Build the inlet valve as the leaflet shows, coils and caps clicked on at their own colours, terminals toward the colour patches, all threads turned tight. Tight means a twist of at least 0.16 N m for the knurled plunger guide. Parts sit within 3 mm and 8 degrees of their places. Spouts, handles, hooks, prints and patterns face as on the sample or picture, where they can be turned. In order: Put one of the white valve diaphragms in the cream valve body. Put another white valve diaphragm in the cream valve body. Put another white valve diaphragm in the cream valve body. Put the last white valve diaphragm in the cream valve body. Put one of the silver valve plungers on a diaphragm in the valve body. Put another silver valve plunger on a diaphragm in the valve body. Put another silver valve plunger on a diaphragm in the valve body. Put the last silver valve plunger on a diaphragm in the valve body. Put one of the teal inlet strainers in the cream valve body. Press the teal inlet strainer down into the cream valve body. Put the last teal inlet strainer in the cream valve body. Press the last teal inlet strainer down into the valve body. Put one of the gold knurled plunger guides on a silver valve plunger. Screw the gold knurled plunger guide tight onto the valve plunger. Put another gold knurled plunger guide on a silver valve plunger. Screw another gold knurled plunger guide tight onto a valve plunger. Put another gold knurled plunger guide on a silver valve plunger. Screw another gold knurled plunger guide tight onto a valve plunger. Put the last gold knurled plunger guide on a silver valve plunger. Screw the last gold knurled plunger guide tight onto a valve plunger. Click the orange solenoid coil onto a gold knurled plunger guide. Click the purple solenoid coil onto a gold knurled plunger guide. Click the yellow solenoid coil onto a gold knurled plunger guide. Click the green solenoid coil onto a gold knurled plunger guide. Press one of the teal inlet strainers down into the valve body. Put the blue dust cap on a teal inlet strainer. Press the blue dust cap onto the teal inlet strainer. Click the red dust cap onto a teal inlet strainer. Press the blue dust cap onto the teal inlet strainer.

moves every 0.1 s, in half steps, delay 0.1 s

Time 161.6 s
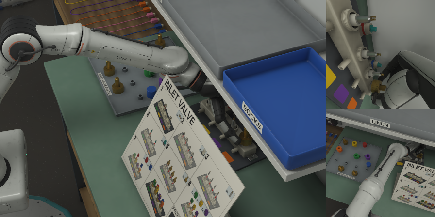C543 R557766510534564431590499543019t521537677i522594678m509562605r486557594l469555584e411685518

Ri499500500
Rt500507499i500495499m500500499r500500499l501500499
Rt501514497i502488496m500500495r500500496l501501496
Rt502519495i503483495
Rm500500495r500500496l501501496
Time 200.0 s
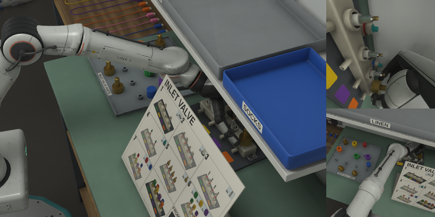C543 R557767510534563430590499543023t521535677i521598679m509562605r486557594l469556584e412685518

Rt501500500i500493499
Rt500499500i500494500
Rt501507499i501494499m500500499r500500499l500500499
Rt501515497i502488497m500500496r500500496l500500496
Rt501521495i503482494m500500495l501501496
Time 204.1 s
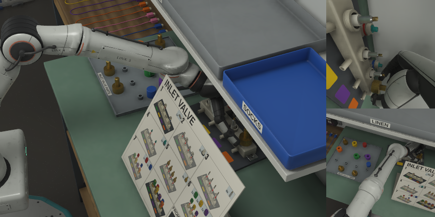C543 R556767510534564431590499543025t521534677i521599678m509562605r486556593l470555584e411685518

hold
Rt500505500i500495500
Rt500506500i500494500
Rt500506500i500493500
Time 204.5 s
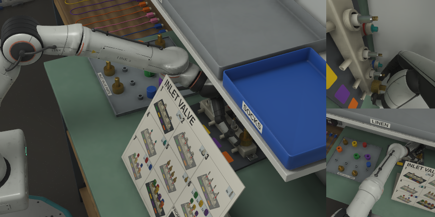C543 R557767510534564431590499543020t521537677i521596678m509562605r486557594l470555584e412685518

Rt500500499i500493500
Ri500493500
Rt501507498i501494498m500500499r500500499
Rt501516497i502489496m500500496r500500496l501501497
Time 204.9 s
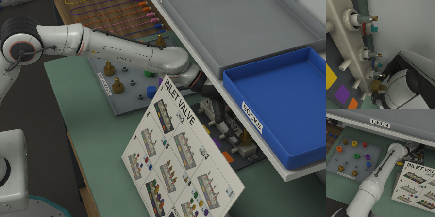C543 R557766510534564431590499543019t521537676i521591679m509562605r486557594l470555584e412685518

Rt502522495i503483494m500499495l501501496
Ri503482494m500500495r500500496
R498498500500498500500m500500495r500500496l501501497
Ri502482495m500500496r500500496l501501497
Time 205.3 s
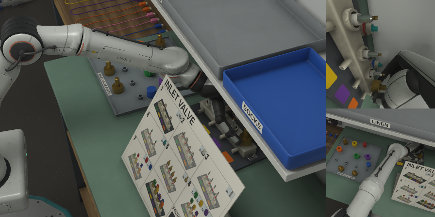C543 R557767510534564431590499543015t521539676i522591678m509562600r486557589l470556580e412685518

R496498500500496500500m500500496r500501496l500501497
R498498498502502500500m500500496r500501496l500501497
R504494498510520504500m500500496r499501496l500501497
R508494498518538505500m500500496r499501496l500501497
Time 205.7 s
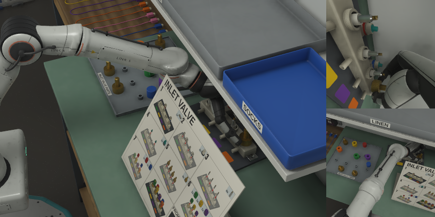C543 R557766510530566431592498538015t521540676i522591678m509562593r486558583l470558575e413686519

R510494498524552505500
R510492496526562505500m500501497r500502498l500501498
R510494494528564501500
R508494492526560497500
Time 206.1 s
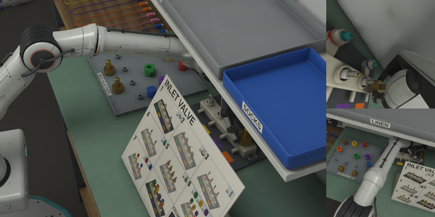C543 R557766510499580440600498495016t520540676i522590678m509563589r486559580l469560573e424698523

R506494492524558495500m500501499r499502499
R504496492522552493500
R502496492518544493500
R500496494510528496500
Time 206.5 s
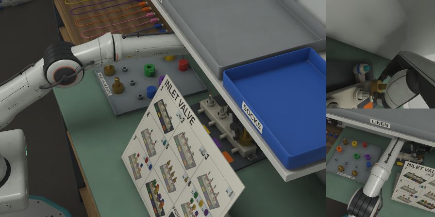C543 R557766510484589457592498461016t520540676i522591678m510564589r485561580l469560572e433709524

R500498498502510498500
Rt505520495
hold
Rt504517496i502485496
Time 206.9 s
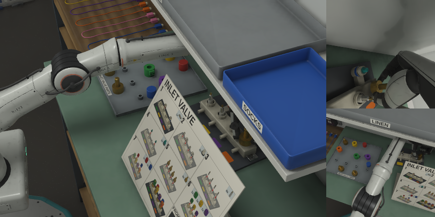C543 R557766510482590461588498453016t520540676i522590678m510564588r485561580l469560572e437716524

R498498498500502500500t502507499i501494499
Rt500499500i500501500
R498498500494486502500t500499500i500501500
R496500504486468505500t500498500i500501500
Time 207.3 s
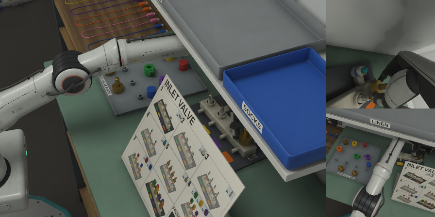C543 R558766510482590460589498454019t520538677i521592678m510564588r485561580l469560572e437717525

R494500506480456505500t500499500i500502500
R492502506476448505500t499496500i500505500m500500501r500500501l500500501
R492502504474444505500t500496500i500506500m500500503r500500504l500500504
R490500504474440501500t501497500i500504500m500497511r500498505l501497507
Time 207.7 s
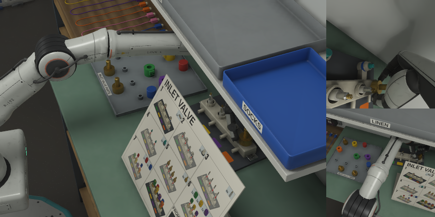C543 R557766510494581442599498487024t520535677i521596678m509564589r485561580l468560573e429703524

R488502503472436497500t502500500m499498512r500497509l502495506
R484502503474440495500m499499510l501497505
R486504501480448495500m500500503r500501505l501499505
R490502498488464495500t500501500m500500503r500500503l501500503
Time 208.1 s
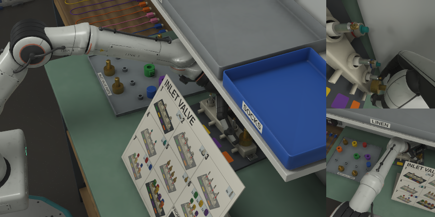C543 R557766510527566430594499535025t521534677i522600678m509561602r486558590l469555582e414687520

R494502498496482496500m500501503r500500503l501500502
Rr500499502l500500501
R498500498
Rm500500501
Rt500505500i500494500
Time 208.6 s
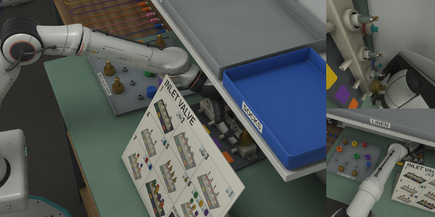C543 R557767510534564431590498543025t521534677i522600678m509562605r486558593l469555584e412685518

hold
Rt500505500i500494500
R498498498500498500500t500499500i500494500
Rt500499500i500493500
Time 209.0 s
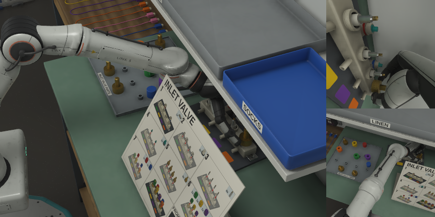C543 R556767510534564431590498543018t521538677i522593679m509562605r486557593l469555584e411685518

R498498498500498500500t500505499i500495499
R500498498502506502500t500512497i501489496m500500497r500500497l501501498
R504496498510522504500t501519495i502483494m500499495r500500496l501501496
R508494498518540505500t501519495i503481494m500500495r500500496
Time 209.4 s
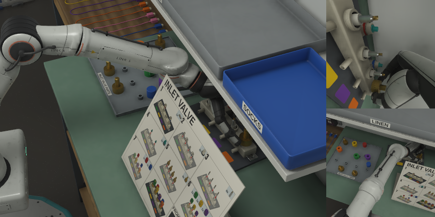C543 R557767510533564431591499542017t521539677i521591678m509562605r486558593l470555584e412685518

R510492496524554505500t502520495m500500495r500500496l501501496
R510492496528562505500m500500495r500501496l501501497
R508492494528562501500m500500496r500501496l501501497
R506494494526558497500i502483495m500500496r500501496l500501497
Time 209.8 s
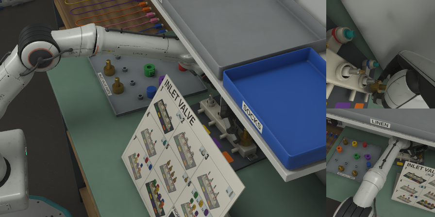C543 R557767510504578437600498505016t520539677i522590678m509562598r486558587l470557578e422695522

R504494492524556495500t503520495m500500496r500501496l500501497
R502494492520550493500m500500496r500501496l500501497
R502496494516542493500t504519495m500501496r499501497l500501497
R500496496508524496500
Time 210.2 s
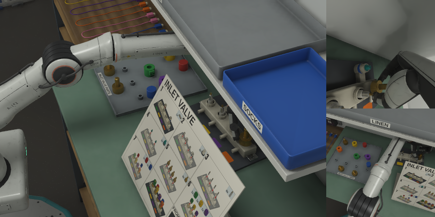C543 R557766510485589456593498463015t520539676i522590678m510562592r486559582l469558574e433710524

Rm500502498r499502498
hold
R498498500498500500500
hold
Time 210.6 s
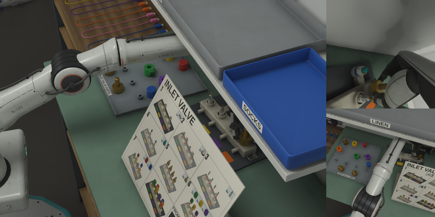C543 R557766509482590461588498453016t520539676i522590678m510564589r485561580l469559572e437716524

hold
R498498500500502500500t503515497i502487497
R498498500500500500500t501505499i501496499
R498498502492484502500t500499500i500501500
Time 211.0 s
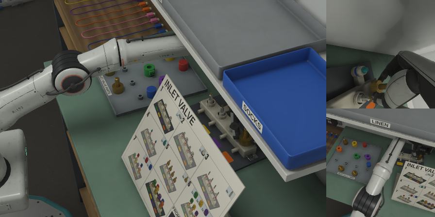C543 R557766510481590461588498453017t520539676i521590678m510564589r485561580l469559572e437717525

R496500504484464505500t500499500
R494500506480452505500t500499500i500501500
R492500504478448505500t500498500i500502500
R490502504476444503500t500496500i500505500m500499502r500499502l500499502
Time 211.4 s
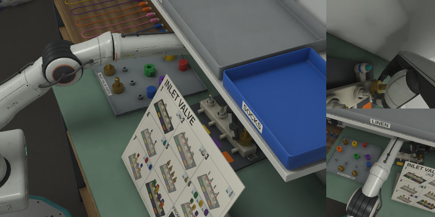C543 R557766510488585448597497474020t520537677i521593678m510564589r485561580l469559572e431706524

R488502505474440499500t500496500i500506500m500501505
R486502503472436497500t501499500i500504500m499497511r500498508l501497507
R486504501476442495500i500501500m499498511r500498506l501499504
R488504499480452495500m500499508l502497505
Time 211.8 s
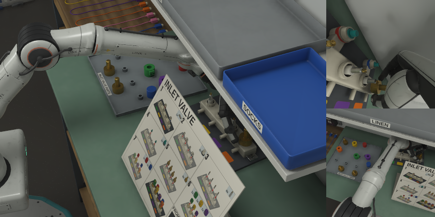C543 R557766510519570431597499525026t521533677i521599678m509562598r486558586l469557577e415689520

R490504498488468497500m500500503r500500503l501498504
R494502498496486498500m500500503r500500503
Rr500500503l501500503
Rr500500503
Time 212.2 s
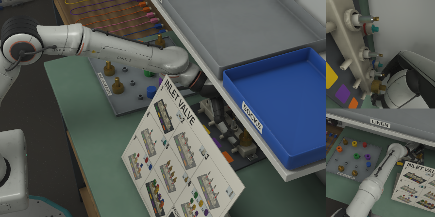C543 R556767510534563430590499543025t521534677i522599678m509561603r486558590l470554582e412685519

Rt500501500i500499500m500501501r500499503l500501502
Rt500506500i500494500
hold
Rt500505500i500494500r500500501
